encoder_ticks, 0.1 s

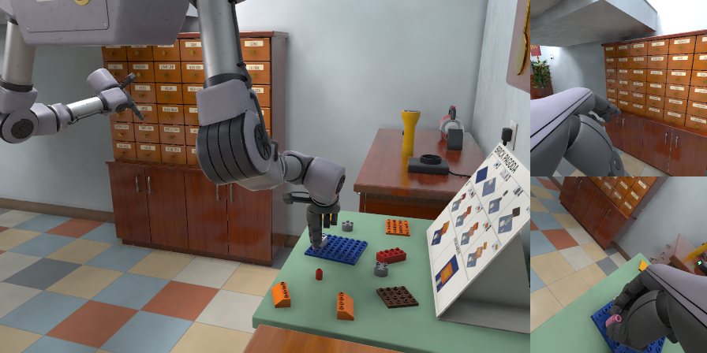R joints -30 19 106 33 -40 -28, 294 -324 41, 3 -1 -100, 91 41 2, 8, tips 15 36 124, 22 60 126, 5 58 125, -12 43 56, -28 39 51. L joints -9 24 110 -22 -48 92, 511 436 294, 66 -9 -75, -46 -83 -30, 96, tips 15 12 123, 26 -105 124, 5 -106 125, -16 -106 122, -40 -102 103. Torso joints 650. Base. Camera -622 -661 496, 85 44 -29, 46 -89 -1
1711,2267,3257,2429,1593,1729,8,15,36,124,22,60,126,5,58,125,-12,43,56,-28,39,51,1940,2319,3294,1797,1503,3090,96,15,12,123,26,-105,124,5,-106,125,-16,-106,122,-40,-102,103,650,0,0,2048

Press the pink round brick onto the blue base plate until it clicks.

1712,2267,3257,2428,1592,1730,0,16,46,121,21,54,124,5,54,123,-12,42,56,-27,39,52,1940,2319,3294,1797,1503,3090,96,15,12,123,26,-105,124,5,-106,125,-16,-106,122,-40,-102,103,650,0,0,2048
